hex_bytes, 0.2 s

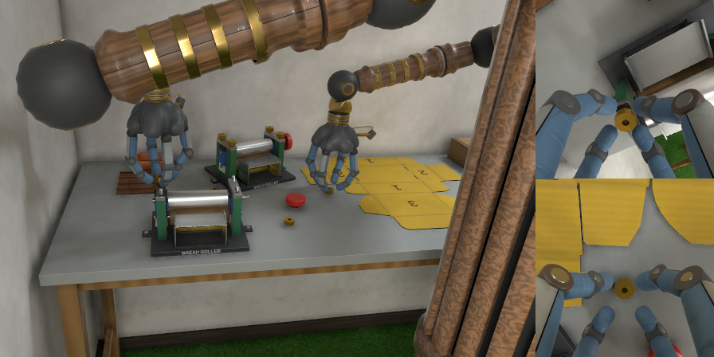R 216 556 1220, 0 100 -1, -52 -1 -86, 45, tips 0 -32 179, 32 0 179, 0 32 179, -32 0 178. L -221 452 978, 1 100 0, 88 -1 48, 33, tips 0 26 178, 26 0 178, 0 -26 179, -27 0 179. Base. Camera 594, 3 41 91, 100 -6 0

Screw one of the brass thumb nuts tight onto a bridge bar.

800800800800800800C4C8008008008008008008008008008008008007F98007FD806802334D43800800800800800800800800800800800800800800800
